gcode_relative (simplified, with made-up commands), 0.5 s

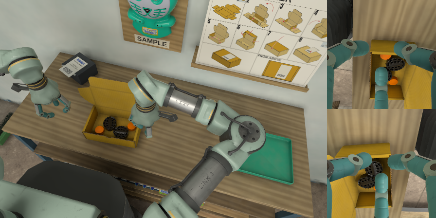R 418 -135 176, 2 3 -100, -86 51 -1, 23, tips 0 -22 144, 15 9 143, -15 9 143. L 402 194 187, 3 -2 -100, 78 62 1, 37, tips 0 26 147, 23 -13 147, -23 -13 147. Base. Camera 58 -259 884, 54 10 -84, 24 -97 4

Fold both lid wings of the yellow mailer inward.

T1 G91 G1 X40.9 Y-4.6 Z23.0 A3.5 B-6.8 C34.9 S37.0
T1 M100 (thumb) 0.0 -5.7 2.6
T1 M100 (index) 9.3 5.2 4.7
T1 M100 (middle) -9.1 5.6 3.9
T2 G91 G1 X37.9 Y-7.0 Z15.5 A-2.4 B-7.0 C-34.7 S36.3
